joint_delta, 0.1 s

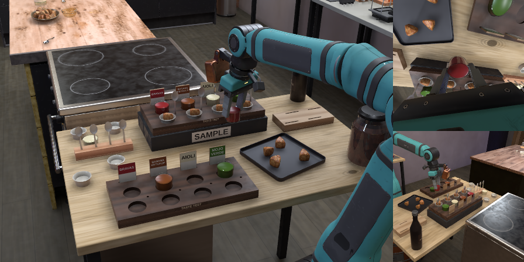R joints -4 -22 120 3 70 -15, 476 41 955, 19 6 -98, -32 95 -1, 47. Camera -599 651 1587, 79 -36 -50, -42 -91 0

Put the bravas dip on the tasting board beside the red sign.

R399490507481501616497
